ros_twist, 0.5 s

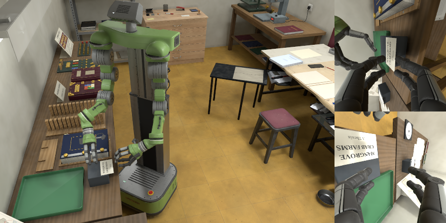R 576 53 146, 57 51 -64, 48 43 77, 80, tips 18 -48 147, 18 48 147, -18 48 147, -18 -48 147. L 473 147 100, 59 -66 -47, -31 35 -88, 20, tips 18 18 147, 18 -18 146, -18 -18 146, -18 18 147. Base. Camera 1285 895 1208, -72 -38 -58, -46 89 -1

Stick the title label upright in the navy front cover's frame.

right_twist: {linear: {x: -0.003, y: 0.000, z: -0.033}, angular: {x: 0.00, y: 0.00, z: 0.00}}
right_gripper: {position: 0.080}
right_thumb: {thumb_x: 0.000, thumb_y: 0.000, thumb_z: 0.000}
right_index: {index_x: 0.000, index_y: 0.000, index_z: 0.000}
right_middle: {middle_x: 0.000, middle_y: 0.000, middle_z: 0.000}
right_ring: {ring_x: 0.000, ring_y: 0.000, ring_z: 0.000}
left_twist: {linear: {x: 0.008, y: -0.006, z: -0.019}, angular: {x: -0.11, y: -0.09, z: 0.02}}
left_gripper: {position: 0.020}
left_thumb: {thumb_x: 0.000, thumb_y: 0.000, thumb_z: 0.000}
left_index: {index_x: 0.000, index_y: 0.000, index_z: 0.000}
left_middle: {middle_x: 0.000, middle_y: 0.000, middle_z: 0.000}
left_ring: {ring_x: 0.000, ring_y: 0.000, ring_z: 0.000}
cmd_vel: {linear: {x: 0.000, y: 0.000}, angular: {z: 0.000}}
